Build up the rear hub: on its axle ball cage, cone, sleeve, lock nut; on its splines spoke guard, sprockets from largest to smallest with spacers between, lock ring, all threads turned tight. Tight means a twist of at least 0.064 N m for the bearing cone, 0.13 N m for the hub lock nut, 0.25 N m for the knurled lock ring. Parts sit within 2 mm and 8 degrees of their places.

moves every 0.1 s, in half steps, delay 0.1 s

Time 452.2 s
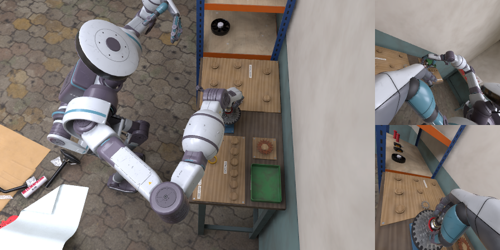C562 R538848459500600500575500566047t521523654i534591655m509590655e478793333 L461797530448531421415480548119t521514652i530370654m506370654e428878623

Rt500501500
Rt500502500i500499500m500499500
hold
Rt500502500
Rm500499500
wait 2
R500498500i500501500m500501500
R500494500
R500482500e496484500
R500468500
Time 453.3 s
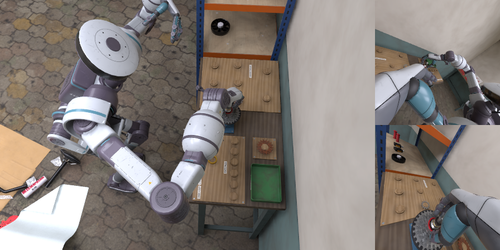C562 R538847459500600500575501566045t522525654i534591655m509591655e478793333 L461797530448531421415480548119t521514652i530370654m506370654e428878623

R500454500
R500448500
R500444502
R501448506t500500499e499472508
R508458517500502500500e508472517
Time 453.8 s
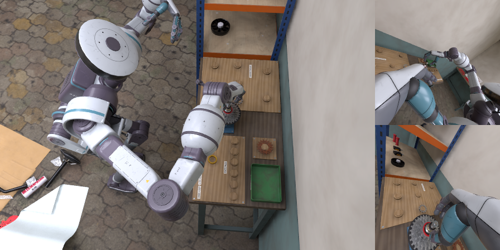C562 R538834459500600500575500566045t521525654i534591655m509591655e477785334 L461797530448531421415480548119t521514652i530370654m506370654e428878623

R517472530500504500500e519474528
R526488549500508500500
R534496566500512500500
R539504577500516500500
R539514577500516498500e551484577
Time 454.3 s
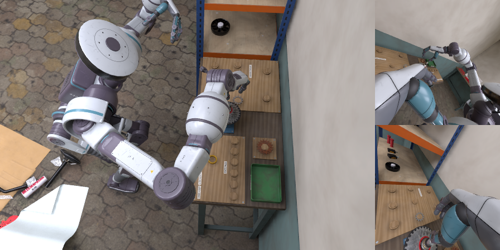C562 R544829471499600500580501561045t522525653i534591655m509591655e487780348 L461797530448532421415480548119t521514652i530370654m506370654e428878623

R533528566500516498500e542488567
R524542549500514498500
R516566532500516498500
R510584517500518498500e523526525
R505596507500518498500e520536516
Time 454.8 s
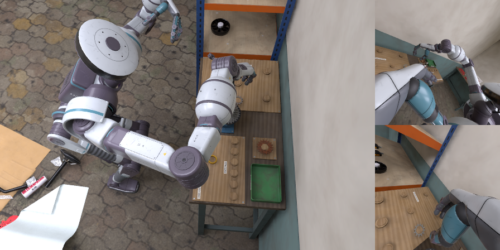C562 R550838485499600500587501550045t522525653i534591655m509591655e495781360 L461797530448532421415480548119t521514652i530370654m506370654e428878623

R500600502500518498500e519544510
R498592500500518498500e519544512
R500578500500514500500e517534512
R500556502500508500500
R498538500500504500500
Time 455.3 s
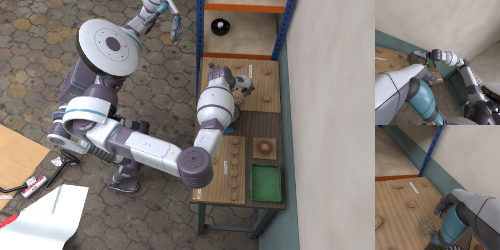C562 R551862486500600500594500535045t522525653i534591655m509591655e500790364 L461797530448532421415480548119t521514652i530370654m506370654e428878623

R498516500
hold
hold
hold
hold
R505508507
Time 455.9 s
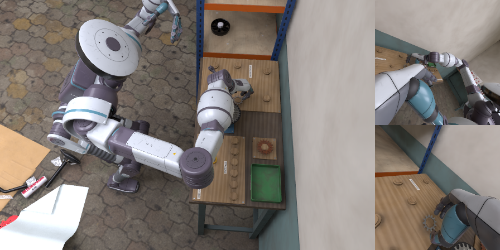C562 R551867486500600500594500534045t522525653i534591655m509591655e501793364 L461797530448531421415480548119t521514652i530370654m506370654e428878623

R510518515
R510530517
R509534513
R505530507e507512511
R502522502
